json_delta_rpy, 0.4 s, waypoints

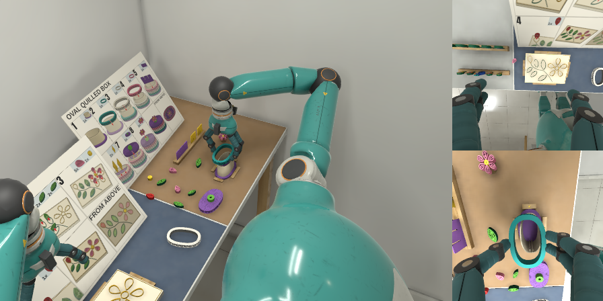R 391 -375 81, 0 -1 -100, -100 -2 0, 53, tips 0 -35 145, 12 35 146, -12 35 146. L 400 277 260, 0 0 -100, 0 -100 0, 126, tips 0 75 145, 12 -74 147, -12 -74 147. Base. Camera -52 467 915, 34 -67 -66, -89 -45 -1

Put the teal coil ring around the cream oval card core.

{"right": {"position": {"x": -4.4, "y": -2.2, "z": -8.2}, "rotation": {"roll": -0.4, "pitch": -0.2, "yaw": -0.5}, "grip": 0.30, "thumb": {"thumb_x": 0.0, "thumb_y": 13.7, "thumb_z": -2.9}, "index": {"index_x": 0.0, "index_y": -10.6, "index_z": -1.9}, "middle": {"middle_x": 0.0, "middle_y": -10.7, "middle_z": -1.8}}, "base": {"forward": -0.2, "left": -0.1, "turn_left": 0.0}}
